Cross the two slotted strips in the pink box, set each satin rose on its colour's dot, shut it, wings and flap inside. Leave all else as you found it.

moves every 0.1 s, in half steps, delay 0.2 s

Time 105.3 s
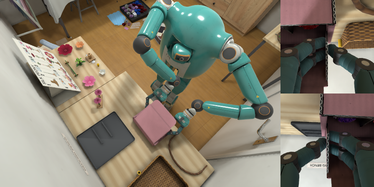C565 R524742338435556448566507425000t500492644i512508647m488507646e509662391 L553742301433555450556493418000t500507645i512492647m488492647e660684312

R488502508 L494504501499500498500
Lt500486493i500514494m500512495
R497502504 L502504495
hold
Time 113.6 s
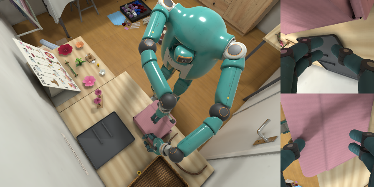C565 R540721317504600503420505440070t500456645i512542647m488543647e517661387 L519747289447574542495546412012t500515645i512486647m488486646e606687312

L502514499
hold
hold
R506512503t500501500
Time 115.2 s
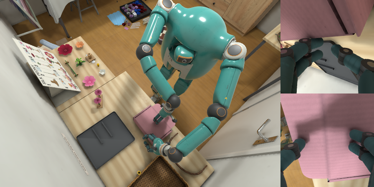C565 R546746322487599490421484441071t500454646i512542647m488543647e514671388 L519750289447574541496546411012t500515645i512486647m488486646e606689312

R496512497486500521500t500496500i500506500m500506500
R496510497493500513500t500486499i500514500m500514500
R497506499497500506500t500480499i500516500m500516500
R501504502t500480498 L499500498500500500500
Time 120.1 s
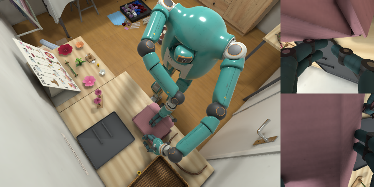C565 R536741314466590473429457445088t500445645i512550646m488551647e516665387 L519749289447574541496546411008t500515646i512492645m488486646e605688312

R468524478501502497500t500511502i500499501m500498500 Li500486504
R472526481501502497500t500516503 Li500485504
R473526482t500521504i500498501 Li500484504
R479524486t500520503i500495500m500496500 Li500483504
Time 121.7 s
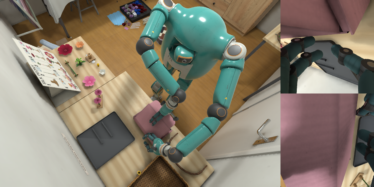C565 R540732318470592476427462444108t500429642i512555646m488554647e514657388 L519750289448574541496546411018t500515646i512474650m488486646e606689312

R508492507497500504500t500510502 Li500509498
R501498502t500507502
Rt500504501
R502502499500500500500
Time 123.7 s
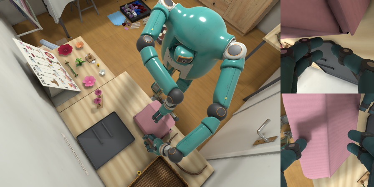C565 R540722317490599493420488441068t500456646i512542646m488542647e514658388 L519750289447574541496546411012t500515646i512485647m488486646e605689312

R494544497495500507500
R489538492494500510500e505510497
R482534487493502508500
R481530485t500504500 Li500499500
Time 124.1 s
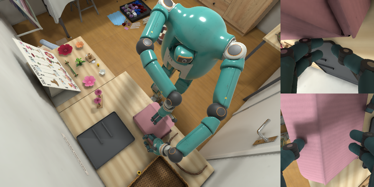C565 R539731317486599490420483442072t500453646i512543646m488543647e514662388 L519750289447574541496546411011t500515646i512487647m488486646e605689312

R483530489500500500500t500506500
R489530492502500499500t500507500
R496530497502500499500t500509500 Li500495501
R503528501501500497500t500510500
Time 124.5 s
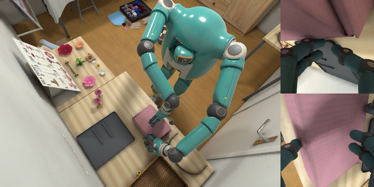C565 R537737314485598489421482442075t500451645i512543646m488543647e516666387 L519749289447574541496546411010t500515646i512489646m488486646e605689312

R505524504503502494500t500504500i500506500m500506500 Li500494501
R508520507506502490500t500501500i500507500m500507500 Li500493502
R512524510511500486500i500506500m500506500 Li500493502
R512526510512500485500t500499501i500503501 Li500493502
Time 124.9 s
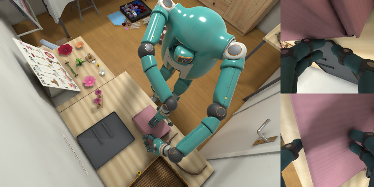C565 R538742315489599492420486442076t500453645i512546646m488547646e516669387 L519749289447574541496546411010t500515646i512489645m488486646e605688312

R505520506509500486500t500500501 Li500493502
R504512503506500490500t500499501i500500501 Li500493502
R501510502505500493500t500497500m500498501 Li500494502
Ri500499501
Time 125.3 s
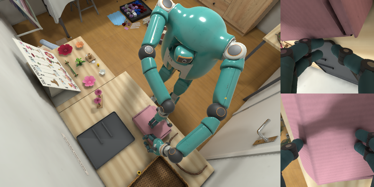C565 R540745317497600498419496441082t500452646i512552646m488552646e518673387 L519750289447574541496546411011t500515646i512486646m488486646e605688312

R503510501504500495500i500498501m500497501 Li500494503
hold
Ri500498501m500497501
R504510503503498496500t500498500i500499501m500498501 Li500494502
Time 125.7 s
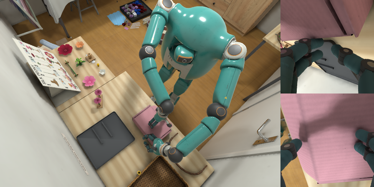C565 R540745316498600499419498442084t500450646i512551646m488552646e518673387 L519749289447574541496546411012t500515646i512486646m488486646e605688312

R505502506499498503500
R510494511493498508500t500496500i500501501m500500501
R515482512486496516500i500502500
R520474517482496525500m500502500e488454502
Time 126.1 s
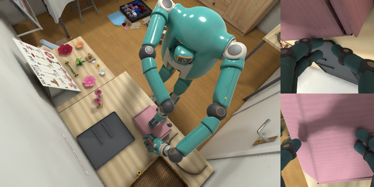C565 R541745317495600497419494441085t500448646i512551647m488551647e516672387 L519750289448574542496547412013t500515646i512483648m488486646e605689312

R524484521479498529500 Li500502499
R527498522477498530500m500501499 Li500504498
R529506521477500530500 Li500505498
R526508520478500532500t500499500i500501500m500502500
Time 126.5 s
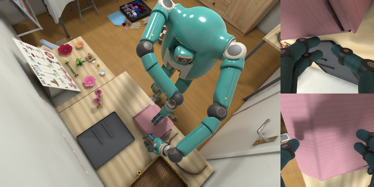C565 R544741321476595481424469442090t500446646i512553647m488552647e515664387 L519749289447574541496546411014t500515646i512482648m488486646e606689312

R524516519478500532500m500502500
R522524516477500530500t500497500i500502500m500503500
R517528511477500530500e561514487
R512530510479500529500t500499500
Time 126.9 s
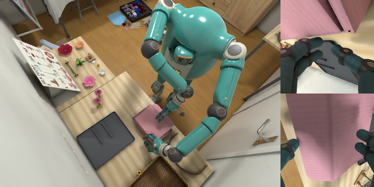C565 R550744324455582465435443450092t500445646i512554647m488554647e524663384 L519750289447574541496546411012t500515646i512486647m488486646e606689312

R507524505483500524500
R504520503487500518500
hold
hold
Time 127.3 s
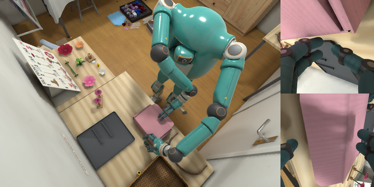C565 R552749326440565454448424460094t500444646i512555647m488555647e535668383 L519750289447574541496546411012t500515646i512486647m488486646e605689312

hold
hold
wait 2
R497502499t500505500i500496500m500495500
R495502496501500497500
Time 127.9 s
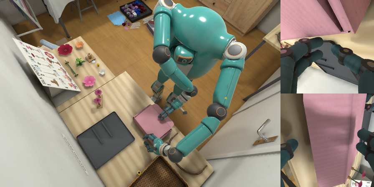C565 R551749326438563453450422461094t500444646i512555647m488555647e536668383 L519750289447574541496546411012t500515646i512486647m488486646e605689312

R492500493504500495500
R490498489505500493500t500503500
R487496489505500493500t500512500i500491500m500491500
R487492489505500493500t500499500i500499500m500498500
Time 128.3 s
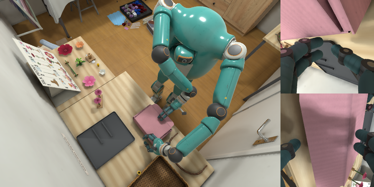C565 R550749324441566454448425460086t500448646i512551647m488551647e533668383 L519750289447574541496546411012t500515646i512486647m488486646e605689312

R488478490510500488500t500508500i500491500m500491500
R488464490513500482500t500495500i500503500m500504500
R488454490519500476500e454460508
R486452489522500473500e452462511 Le501494497
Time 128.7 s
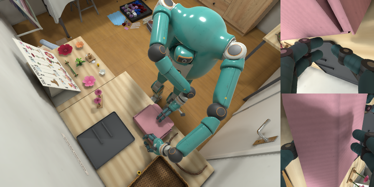C565 R547745322447574459441433455074t500454646i512545647m488545647e527664384 L519750289447574541496546411012t500515646i512486647m488486646e605689312

R484458486523500470500e454478515
R481470485521500471500e462492513
R476494483516500478500
R473508478511500486500t500500499
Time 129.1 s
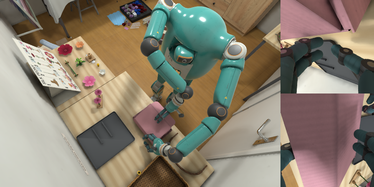C565 R544736320465590473429456445083t500449646i512549647m488550647e517659387 L519750289447574541496546411012t500515646i512486647m488486646e605688312

R470514477505500493500
R473518478503500496500t500500499
R474520480503500496500
R475518482503500494500
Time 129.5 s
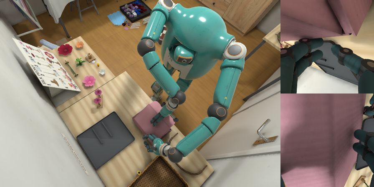C565 R539739315472593478426464443084t500448645i512550647m488550647e516663387 L519750289447574541496546411011t500515646i512487646m488486646e605688312

R476518483507500492500
R478518484508500489500 Li500498501
R482514487508500489500i500499500m500498500
R488510490507500492500t500502501i500498500 Li500497501
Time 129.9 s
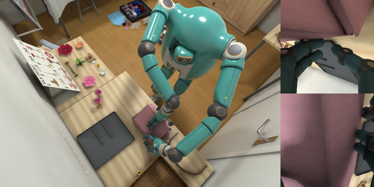C565 R534742311477596483424471441087t500448645i512551647m488552646e516668387 L519750289447574541496546411011t500515646i512488646m488486646e605688312

R494506497 Li500497501
Rm500497500
Rm500498500 Li500497501
Rt500505500i500496500m500496500
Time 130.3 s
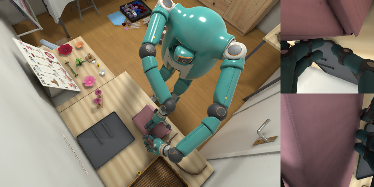C565 R532743310481597485423475441086t500448645i512551647m488551646e518669387 L519750289447574541496546411011t500515646i512487646m488486646e605688312

R497504499t500507500i500495500m500495500
R496508497499500503500m500495501 Li500496501
R493512495496500505500t500504501m500495501
R489516492494500505500
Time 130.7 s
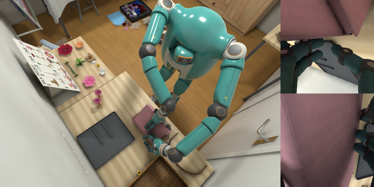C565 R532744310479597484424474441080t500452645i512549646m488550646e518670387 L519750289447574541496546411011t500515646i512487646m488486646e605688312

R486518491496500505500t500499500i500499500m500498500
R489516492i500501500m500501500 Li500497501
R489514492t500498500i500502500
R490512494502502499500t500498500
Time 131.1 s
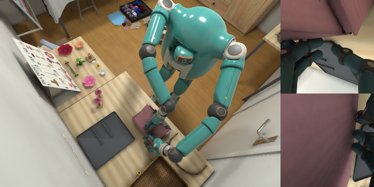C565 R530746308476595481425470441078t500452645i512548646m488548647e518671387 L519750289447574541496546411012t500515646i512486647m488486646e605688312

Rt500498500m500501500
R496504500t500498500i500501500
R499502503499500503500
R506494508494500510500i500501500
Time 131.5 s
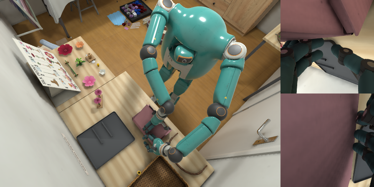C565 R529747308477595481424470442082t500450645i512550646m488550647e519672386 L519750289447574541496546411011t500515646i512487646m488486646e605688312

R515484512489500514500e491468500
R524478519488500515500
R530476523488500515500t500496500i500504500m500504500
R527472522495500507500t500493500i500505500m500506500
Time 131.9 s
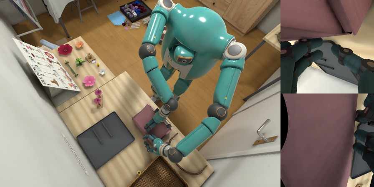C565 R532744310468591475428459444084t500449645i512550646m488550647e517666387 L519750289448574541496546411012t500515646i512485647m488486646e605688312

R525470518504500495500t500493500i500505500
R523466518510500488500t500494500m500503500
R523466518511500487500t500498500
R524462519504502495500t500501500 Li500499500
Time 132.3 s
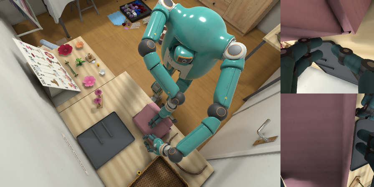C565 R538737315468591475428459444096t500442645i512555647m488555647e516661387 L519750289448574541496546411013t500515646i512484647m488486646e605688312

R526462520497500504500 Li500501500
R523468518493500508500e509466500
R518476513495500507500t500501500
R511488508498500505500 Li500501500
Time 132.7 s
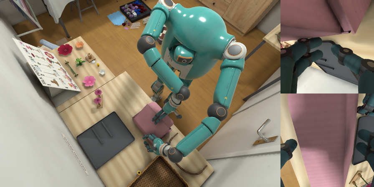C565 R543729319467591474428458445096t500443645i512555647m488555647e515655387 L519750289448574541496546411013t500515646i512484647m488486646e605688312

hold
Li500501499
hold
Rt500504500i500496500m500496500
R498496501501500497500t500512500i500488500m500488500
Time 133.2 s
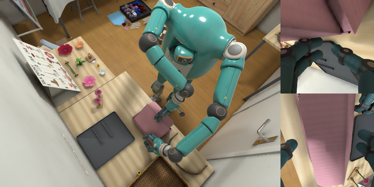C565 R545728320465590473429456445095t500443645i512555647m488555647e517653387 L519750289448574541496546411012t500515646i512486647m488486646e605688312

R496492502503498494500t500512500i500488500
R495488503508496489500t500509500i500495500m500495500
R495482503511498487500t500501500
R495478498514498484500t500501501i500494500m500494500
